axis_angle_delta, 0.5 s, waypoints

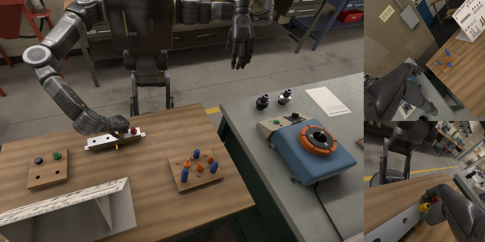R 440 -105 897, -2 0 -100, -73 68 1, 20, tips 9 30 124, 25 61 125, 8 68 126, -10 43 55, -22 42 51. L 334 350 1224, 0 0 -100, -100 0 0, 96, tips 15 12 123, 21 -106 124, 4 -106 125, -13 -107 122, -28 -104 102. Base. Camera 967 97 1640, -62 9 -78, 7 100 6

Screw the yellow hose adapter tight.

right position: 0.3 0.4 0.6; rotation: 0.00 -0.11 0.99 7.0; gripper: 3.7; thumb: 0.3 -1.0 0.0; index: 0.1 1.2 0.0; middle: -0.1 0.8 -0.1; ring: 0.0 -0.2 0.4; little: 0.0 -0.1 0.3
left position: 0.1 0.1 -0.1; rotation: -0.73 0.68 0.03 0.1
base: 0.0 0.0 0.0
